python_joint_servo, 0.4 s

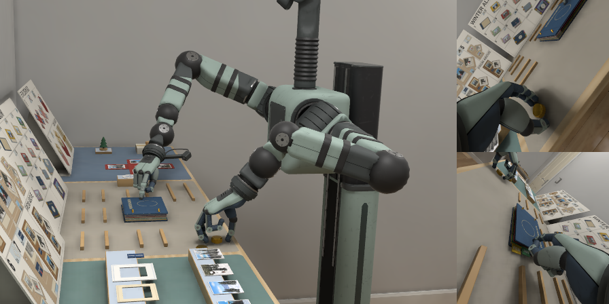R joints 118 20 42 108 2 7 -64, 497 28 15, 12 19 -97, 49 84 22, 0, tips 28 66 79, 24 93 101, 5 34 54, -8 31 49. L joints 134 106 59 133 70 13 -72, 372 375 13, 1 -1 -100, -99 13 -1, 37, tips 13 -15 104, 20 -64 105, 5 -64 105, -9 -33 55. Torso joints 606. Base. Camera 655 1667 469, -22 -96 -19, -97 22 3
right.servo_j([2.060, 0.345, 0.730, 1.876, 0.026, 0.119, -1.123])
right.gripper.move(0.000)
right.move_thumb(0.028, 0.066, 0.079)
right.move_index(0.024, 0.093, 0.101)
right.move_middle(0.005, 0.034, 0.054)
right.move_ring(-0.008, 0.031, 0.049)
left.servo_j([2.339, 1.846, 1.022, 2.313, 1.227, 0.235, -1.258])
left.gripper.move(0.037)
left.move_thumb(0.013, -0.015, 0.104)
left.move_index(0.020, -0.064, 0.105)
left.move_middle(0.005, -0.064, 0.105)
left.move_ring(-0.009, -0.033, 0.055)
torso.move(0.606)
base.move(0.000, 0.000, 0.000)

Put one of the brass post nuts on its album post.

right.servo_j([2.059, 0.331, 0.728, 1.868, 0.042, 0.113, -1.115])
right.move_thumb(0.027, 0.067, 0.080)
right.move_index(0.024, 0.090, 0.103)
left.servo_j([2.340, 1.845, 1.022, 2.311, 1.227, 0.234, -1.258])
left.gripper.move(0.018)
left.move_thumb(0.013, -0.023, 0.104)
left.move_index(0.020, -0.055, 0.105)
left.move_middle(0.005, -0.056, 0.105)
left.move_ring(-0.009, -0.033, 0.056)
